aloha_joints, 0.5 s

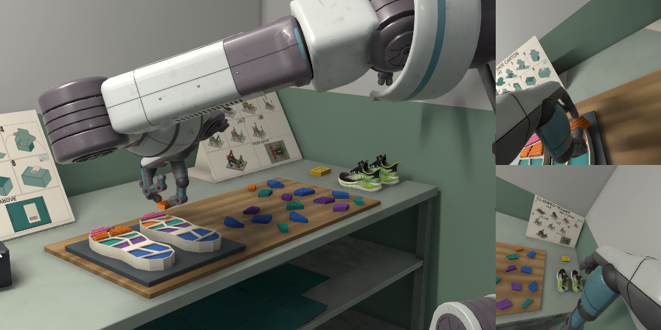R joints 72 48 -49 120 -130 96 -125, 650 -183 332, 0 0 -100, 100 0 0, 119, tips 21 -14 152, 30 130 154, 6 130 155. L joints 47 68 -55 114 31 -82 89, 602 444 73, -1 1 -100, -73 -68 0, 12, tips 24 -35 134, 26 -78 136, 9 -55 80. Torso joints 556. Base. Camera -872 719 539, 92 -30 -24, -31 -95 0
[0.827, 1.191, -0.962, 1.998, 0.535, -1.434, 1.561, 0.10, 0.024, -0.035, 0.134, 0.026, -0.078, 0.136, 0.009, -0.055, 0.080, 1.252, 0.837, -0.856, 2.097, -2.272, 1.673, -2.188, 1.00, 0.021, -0.014, 0.152, 0.030, 0.130, 0.154, 0.006, 0.130, 0.155, 0.556, 0.000, 0.000, 0.000]

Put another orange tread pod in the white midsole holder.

[0.740, 1.411, -0.983, 2.052, 0.588, -1.074, 1.394, 0.00, 0.024, -0.041, 0.131, 0.027, -0.072, 0.133, 0.009, -0.055, 0.080, 1.255, 0.836, -0.857, 2.097, -2.273, 1.676, -2.189, 1.00, 0.021, -0.014, 0.152, 0.030, 0.130, 0.154, 0.006, 0.130, 0.155, 0.556, 0.000, 0.000, 0.000]
